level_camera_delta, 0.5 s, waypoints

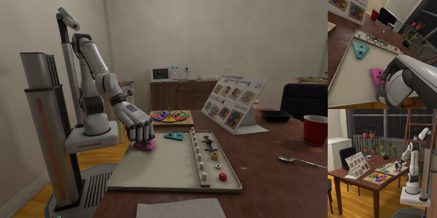R -111 319 605, 0 100 1, 85 0 -52, 0, tips 25 48 154, 26 76 156, 9 62 98, -14 57 88, -30 57 79. Base. Camera 336, -1 26 96, 100 4 0

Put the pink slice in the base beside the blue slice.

R523445569500471500500t501508497i501492496m500501492r500502493l499502494 B500500500
